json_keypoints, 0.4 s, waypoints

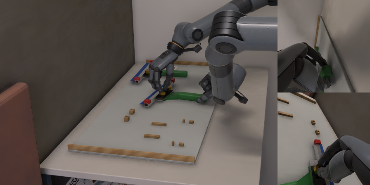R 665 -202 55, 4 4 -100, 72 70 6, 5, tips 16 35 124, 24 56 124, 6 57 124, -13 40 67. L 521 -211 25, 69 -12 -71, -2 98 -18, 10, tips 15 -28 123, 25 -64 125, 6 -45 63, -14 -43 56. Camera 238 1329 650, 30 -88 -36, -95 -30 -5
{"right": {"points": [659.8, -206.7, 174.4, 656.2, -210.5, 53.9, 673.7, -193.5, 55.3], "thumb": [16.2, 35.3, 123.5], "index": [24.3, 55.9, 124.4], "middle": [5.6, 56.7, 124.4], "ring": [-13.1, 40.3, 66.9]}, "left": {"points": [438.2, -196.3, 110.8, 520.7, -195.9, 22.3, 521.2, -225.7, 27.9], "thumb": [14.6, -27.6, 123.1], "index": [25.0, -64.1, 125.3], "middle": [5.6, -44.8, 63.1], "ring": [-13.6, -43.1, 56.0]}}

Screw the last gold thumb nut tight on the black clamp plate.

{"right": {"points": [658.7, -205.1, 166.9, 652.1, -206.5, 46.4, 676.1, -196.3, 47.8], "thumb": [16.4, 35.7, 123.4], "index": [24.3, 58.8, 124.3], "middle": [5.6, 58.4, 124.1]}, "left": {"points": [438.8, -196.5, 106.4, 520.6, -200.4, 18.2, 521.0, -220.1, 21.6], "thumb": [21.0, -55.0, 113.0], "index": [23.1, -35.4, 112.5], "middle": [5.6, -44.8, 63.0], "ring": [-13.5, -43.2, 55.9]}}
